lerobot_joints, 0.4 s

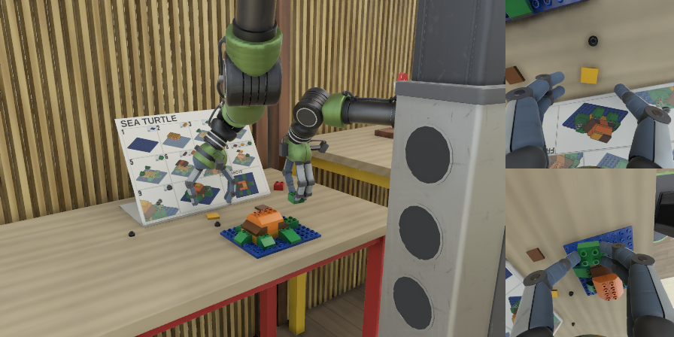R joints -35 -6 96 -26 -58 -138, 435 -26 88, 0 0 -100, -100 0 0, 25, tips 0 -21 144, 12 20 147, -12 21 146. L joints -16 22 55 -39 -87 -74, 574 157 57, 0 0 -100, 9 100 0, 73, tips 0 46 145, 12 -44 147, -12 -45 146. Torso joints 743. Base. Camera -451 475 438, 88 -38 -27, -40 -92 -1
{"right_j1.pos": -34.7, "right_j2.pos": -5.7, "right_j3.pos": 96.0, "right_j4.pos": -25.6, "right_j5.pos": -58.4, "right_j6.pos": -138.2, "right_grip.pos": 20, "right_thumb_x.pos": 0.0, "right_thumb_y.pos": -21.2, "right_thumb_z.pos": 144.0, "right_index_x.pos": 11.5, "right_index_y.pos": 20.3, "right_index_z.pos": 146.5, "right_middle_x.pos": -11.5, "right_middle_y.pos": 20.9, "right_middle_z.pos": 146.3, "left_j1.pos": -15.5, "left_j2.pos": 22.4, "left_j3.pos": 54.9, "left_j4.pos": -39.5, "left_j5.pos": -86.6, "left_j6.pos": -74.0, "left_grip.pos": 58, "left_thumb_x.pos": 0.0, "left_thumb_y.pos": 45.7, "left_thumb_z.pos": 145.5, "left_index_x.pos": 11.5, "left_index_y.pos": -44.4, "left_index_z.pos": 147.0, "left_middle_x.pos": -11.5, "left_middle_y.pos": -44.7, "left_middle_z.pos": 146.3, "t1.pos": 742.9, "forward.pos": 0.0, "left.pos": 0.0, "turn_left.pos": 0.0}

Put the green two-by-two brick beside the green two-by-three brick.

{"right_j1.pos": -38.1, "right_j2.pos": -6.8, "right_j3.pos": 98.7, "right_j4.pos": -20.5, "right_j5.pos": -56.9, "right_j6.pos": -147.3, "right_grip.pos": 8, "right_thumb_x.pos": 0.0, "right_thumb_y.pos": 10.2, "right_thumb_z.pos": 128.0, "right_index_x.pos": 11.5, "right_index_y.pos": -8.8, "right_index_z.pos": 133.5, "right_middle_x.pos": -11.5, "right_middle_y.pos": -7.1, "right_middle_z.pos": 134.3, "left_j1.pos": -15.5, "left_j2.pos": 22.4, "left_j3.pos": 54.9, "left_j4.pos": -39.5, "left_j5.pos": -86.6, "left_j6.pos": -74.0, "left_grip.pos": 59, "left_thumb_x.pos": 0.0, "left_thumb_y.pos": 45.1, "left_thumb_z.pos": 145.5, "left_index_x.pos": 11.5, "left_index_y.pos": -44.5, "left_index_z.pos": 147.0, "left_middle_x.pos": -11.5, "left_middle_y.pos": -45.0, "left_middle_z.pos": 146.3, "t1.pos": 742.9, "forward.pos": -0.1, "left.pos": -0.1, "turn_left.pos": 0.0}
